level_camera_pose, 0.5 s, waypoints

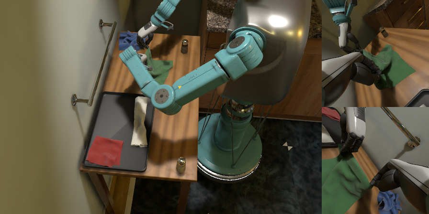R -75 988 1112, -1 100 0, -97 -1 -23, 0, tips 9 53 119, 19 42 121, 2 58 126. L -91 1010 952, 0 100 -1, -21 -1 -98, 0, tips 17 -45 122, 25 -56 126, 4 -51 124. Base. Camera 1107, 0 81 59, 100 0 0
R481747528499600500403499477000t500500500i500500500m500500500 L477753488500600499479499402000t500500500i500500500m500500500 B500500500

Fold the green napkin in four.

R481747528500600500402500478000t509511495i501494497m502488495 L477753488499600500482500402001t501481491i495517492m500505498
